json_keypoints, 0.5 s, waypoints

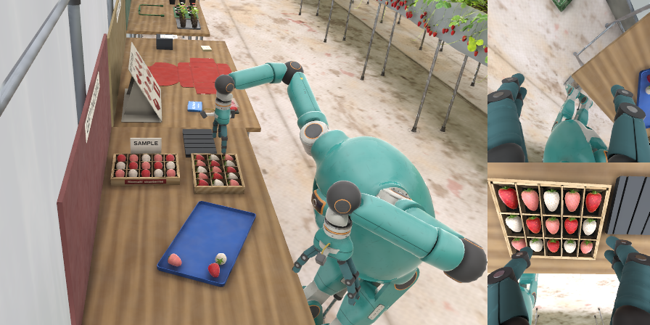R 360 -469 131, 0 -1 -100, -10 -100 1, 112, tips 0 -65 146, 12 64 147, -12 64 147. L 377 412 226, 0 0 -100, 59 -81 0, 126, tips 0 75 145, 12 -74 147, -12 -74 147. Camera 905 1157 1027, -32 -81 -50, -94 32 8
{"right": {"points": [359.8, -467.6, 250.5, 366.1, -402.8, 130.0, 353.2, -534.4, 131.1], "thumb": [0.0, -65.3, 145.8], "index": [11.5, 63.8, 147.4], "middle": [-11.5, 64.1, 146.9]}, "left": {"points": [376.5, 412.6, 345.6, 419.8, 353.4, 225.9, 333.2, 471.0, 225.4], "thumb": [0.0, 75.1, 145.4], "index": [11.5, -74.0, 146.6], "middle": [-11.5, -74.0, 146.6]}}

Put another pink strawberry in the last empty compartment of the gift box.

{"right": {"points": [399.9, -434.7, 297.8, 413.5, -363.7, 177.5, 385.2, -506.7, 178.2], "thumb": [0.0, -74.6, 145.0], "index": [11.5, 73.0, 146.6], "middle": [-11.5, 73.4, 146.1]}, "left": {"points": [376.4, 412.4, 345.7, 419.6, 353.3, 225.8, 333.2, 471.1, 225.6]}}
